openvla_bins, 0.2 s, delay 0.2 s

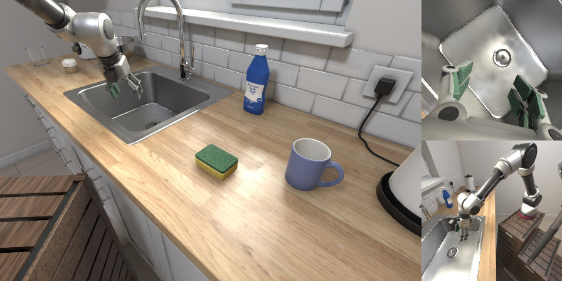R -316 -180 815, 3 55 84, 99 6 -8, 80. Camera 1297, 0 -80 -60

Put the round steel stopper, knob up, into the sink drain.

128 128 127 128 128 128 182
